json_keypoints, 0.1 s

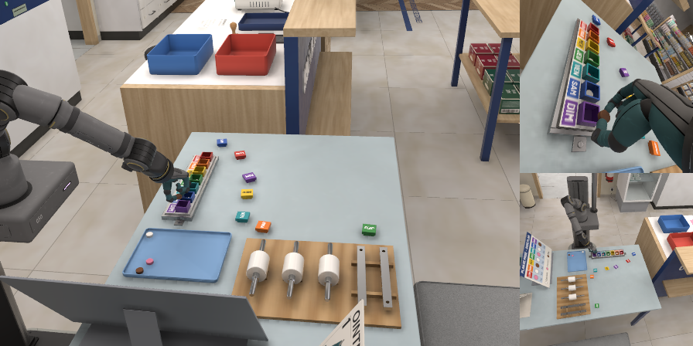R 512 80 901, 0 0 -100, 51 86 0, 6, tips 15 26 90, 15 52 91, 6 38 53. Base. Camera 939 -1057 1682, -15 84 -51, 99 15 -5
{"arm": {"points": [512.3, 80.4, 1021.4, 505.1, 69.1, 901.4, 518.6, 91.8, 901.4], "thumb": [14.6, 25.6, 89.9], "index": [14.9, 51.6, 91.4], "middle": [5.6, 37.6, 52.9]}, "base": [0.0, 0.0, 0.000]}

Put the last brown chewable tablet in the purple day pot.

{"arm": {"points": [514.2, 96.0, 1009.4, 508.9, 87.3, 889.5, 518.8, 104.6, 889.4], "thumb": [15.1, 30.6, 87.9], "index": [15.9, 46.1, 89.1], "middle": [5.6, 37.6, 52.8]}, "base": [-0.2, -0.1, 0.000]}
